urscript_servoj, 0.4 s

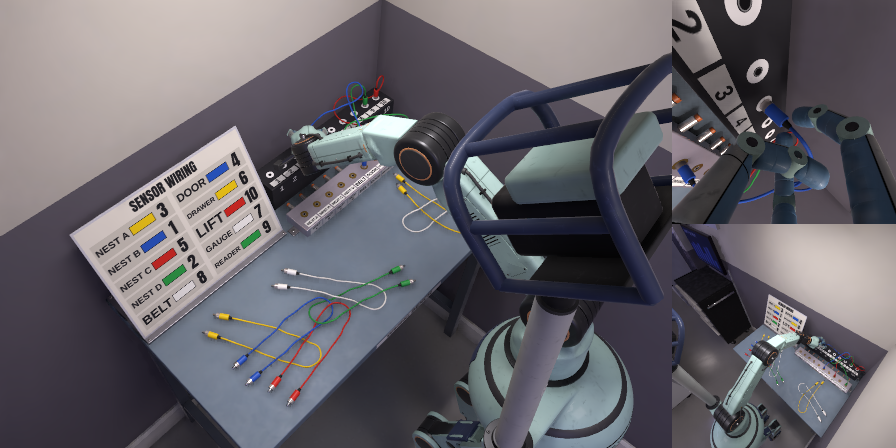R joints -5 46 79 -82 35 112, 734 -71 122, 61 -51 -61, 46 -41 79, 26, tips 0 28 102, 16 8 146, -15 9 147. Torso joints 287. Base. Camera -89 673 1240, 41 -43 -80, -72 -70 0
servoj([-0.0930, 0.8030, 1.3704, -1.4264, 0.6106, 1.9602])
rq_move(208)
set_thumb([0.000, 0.028, 0.102])
set_index([0.016, 0.008, 0.146])
set_middle([-0.015, 0.009, 0.147])
set_torso([0.287])
set_base([0.000, 0.000, 0.0000])

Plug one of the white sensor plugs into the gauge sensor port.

servoj([-0.1117, 0.6321, 1.5729, -1.2761, 0.5714, 1.6408])
set_index([0.015, 0.008, 0.146])
